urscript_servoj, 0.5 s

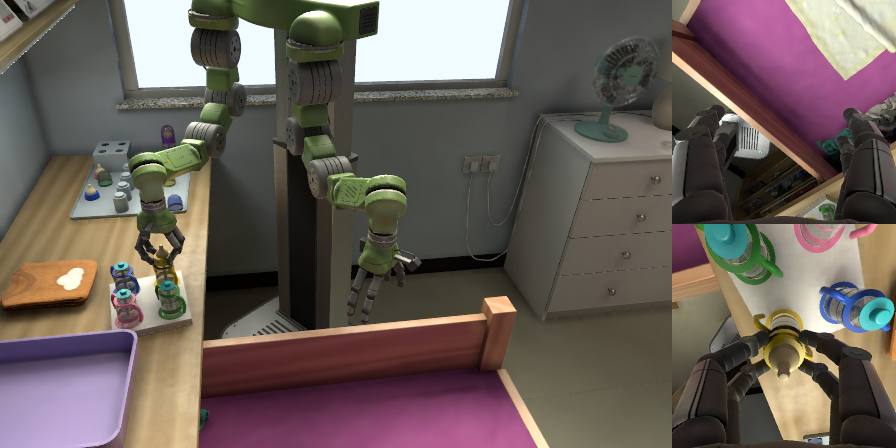R joints -29 -12 66 51 130 134 -152, 454 9 113, 0 0 -100, 66 -75 0, 31, tips 19 -23 146, 18 24 146, -18 23 146, -18 -23 146. L joints 65 -17 79 53 113 156 -125, 253 569 193, 0 0 -100, 99 13 0, 126, tips 18 74 147, 18 -74 147, -18 -74 147, -18 74 147. Torso joints 725. Base. Camera 1008 1120 977, -62 -56 -54, -68 73 3
servoj([-0.5058, -0.2103, 1.1547, 0.8987, 2.2729, 2.3367, -2.6532]) # right
rq_move(191) # right
set_thumb([0.019, -0.023, 0.146]) # right
set_index([0.018, 0.024, 0.146]) # right
set_middle([-0.018, 0.023, 0.146]) # right
set_ring([-0.018, -0.023, 0.146]) # right
servoj([1.1366, -0.2911, 1.3838, 0.9317, 1.9695, 2.7260, -2.1784]) # left
rq_move(0) # left
set_thumb([0.018, 0.074, 0.147]) # left
set_index([0.018, -0.074, 0.147]) # left
set_middle([-0.018, -0.074, 0.147]) # left
set_ring([-0.018, 0.074, 0.147]) # left
set_torso([0.725])
set_base([0.000, 0.000, 0.0000])

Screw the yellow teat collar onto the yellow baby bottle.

servoj([-0.5040, -0.2122, 1.1432, 0.9059, 2.2831, 2.3222, -2.6447]) # right
rq_move(222) # right
set_thumb([0.018, -0.016, 0.144]) # right
set_index([0.019, 0.014, 0.143]) # right
set_middle([-0.017, 0.015, 0.144]) # right
set_ring([-0.017, -0.014, 0.144]) # right
servoj([1.1364, -0.2902, 1.3834, 0.9309, 1.9694, 2.7260, -2.1781]) # left
set_base([0.000, 0.000, 0.0001])
